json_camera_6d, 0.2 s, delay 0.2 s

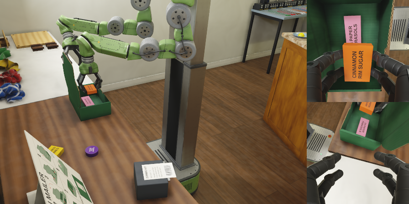R -456 -228 1643, 28 96 -10, -70 12 -70, 59, tips 18 -38 147, 18 38 147, -18 38 146, -18 -37 147. L -331 -73 1482, -3 87 49, 91 -18 38, 45, tips 18 30 146, 18 -31 146, -18 -31 146, -18 30 146. Base. Camera 800, 3 -87 -50
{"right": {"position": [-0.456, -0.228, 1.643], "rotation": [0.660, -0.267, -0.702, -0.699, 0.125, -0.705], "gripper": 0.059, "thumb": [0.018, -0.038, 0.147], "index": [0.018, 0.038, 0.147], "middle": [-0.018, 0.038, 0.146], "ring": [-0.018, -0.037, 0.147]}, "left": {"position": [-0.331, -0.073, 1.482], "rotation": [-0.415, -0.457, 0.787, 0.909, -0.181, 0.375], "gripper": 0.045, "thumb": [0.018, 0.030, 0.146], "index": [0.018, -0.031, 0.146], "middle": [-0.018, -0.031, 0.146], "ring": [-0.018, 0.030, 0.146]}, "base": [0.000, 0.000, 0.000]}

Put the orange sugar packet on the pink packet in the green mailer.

{"right": {"position": [-0.457, -0.228, 1.643], "rotation": [0.660, -0.267, -0.702, -0.699, 0.125, -0.705], "gripper": 0.060, "thumb": [0.018, -0.038, 0.147], "index": [0.018, 0.038, 0.147], "middle": [-0.018, 0.038, 0.147], "ring": [-0.018, -0.038, 0.147]}, "left": {"position": [-0.359, -0.043, 1.533], "rotation": [-0.462, -0.452, 0.763, 0.887, -0.206, 0.414], "gripper": 0.030, "thumb": [0.018, 0.018, 0.143], "index": [0.018, -0.013, 0.142], "middle": [-0.018, -0.014, 0.142], "ring": [-0.018, 0.014, 0.143]}, "base": [0.000, 0.000, 0.000]}
